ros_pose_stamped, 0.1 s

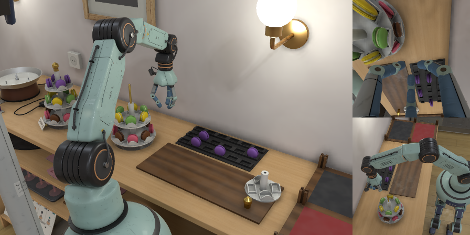R 143 -559 1001, -1 5 -100, -66 -75 -3, 31, tips 0 -23 146, 21 12 147, -20 11 146. Base. Camera -681 469 1656, 53 -70 -48, -80 -59 -1
pose: {position: {x: 0.1433, y: -0.5589, z: 1.0014}, orientation: {x: -0.936, y: 0.350, z: 0.016, w: 0.022}}
gripper: {position: 0.0308}
thumb: {thumb_x: 0.0000, thumb_y: -0.0232, thumb_z: 0.1465}
index: {index_x: 0.0208, index_y: 0.0120, index_z: 0.1468}
middle: {middle_x: -0.0200, middle_y: 0.0113, middle_z: 0.1464}
base: {forward: 0.0000, left: 0.0000, turn_left: 0.000}

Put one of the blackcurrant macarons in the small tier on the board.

pose: {position: {x: 0.0975, y: -0.5740, z: 0.9774}, orientation: {x: -0.912, y: 0.411, z: 0.009, w: 0.016}}
gripper: {position: 0.0307}
thumb: {thumb_x: 0.0000, thumb_y: -0.0238, thumb_z: 0.1464}
index: {index_x: 0.0209, index_y: 0.0119, index_z: 0.1467}
middle: {middle_x: -0.0201, middle_y: 0.0114, middle_z: 0.1464}
